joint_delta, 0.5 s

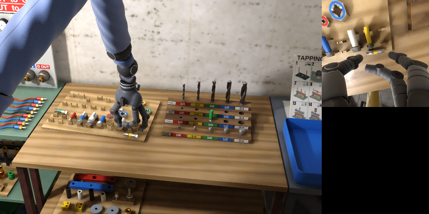R joints 4 134 -70 112 -20 23 -106, 232 -882 68, 1 0 -100, -93 -38 -1, 38, tips 0 -46 176, 15 44 178, -15 -15 154. Torso joints 662. Base. Camera -827 -118 967, 64 -56 -53, -66 -76 1

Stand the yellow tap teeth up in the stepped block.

R493470497493504475499501t500500500i500500500m500500500 B500500500
